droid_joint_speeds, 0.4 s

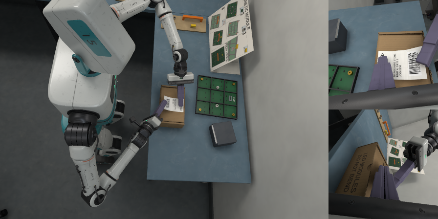R joints 5 44 -47 125 -128 17 -86, 381 18 103, 46 86 -23, 45 -1 89, 0. L joints 91 43 -114 104 -67 26 -40, 472 22 97, 14 -70 -70, -99 -16 -4, 0. Torso joints 371. Base. Camera 256 -434 1259, 10 34 -94, 99 3 12

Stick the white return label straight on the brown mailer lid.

[-0.01, 0.00, 0.00, 0.00, 0.00, 0.00, 0.00, 0.89, 0.00, 0.00, 0.00, 0.00, 0.00, 0.00, 0.00, 1.00, 0.000, 0.000, 0.000, 0.000]
